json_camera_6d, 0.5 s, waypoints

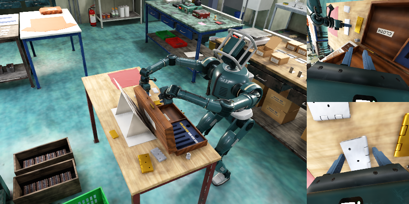R -70 -59 1882, -2 81 59, 48 52 -70, 84. L 49 -22 1510, -32 20 93, 28 95 -10, 30. Base. Camera 1066, 2 -81 -58
{"right": {"position": [-0.070, -0.059, 1.882], "rotation": [0.874, -0.272, 0.402, 0.485, 0.520, -0.703], "gripper": 0.084}, "left": {"position": [0.049, -0.022, 1.510], "rotation": [0.903, -0.228, 0.365, 0.283, 0.954, -0.102], "gripper": 0.030}, "base": [0.000, 0.000, 0.000]}

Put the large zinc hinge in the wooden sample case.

{"right": {"position": [-0.070, -0.058, 1.883], "rotation": [0.874, -0.272, 0.402, 0.485, 0.519, -0.704], "gripper": 0.057}, "left": {"position": [0.049, -0.022, 1.510], "rotation": [0.903, -0.228, 0.365, 0.282, 0.954, -0.103], "gripper": 0.030}, "base": [0.000, 0.000, 0.000]}
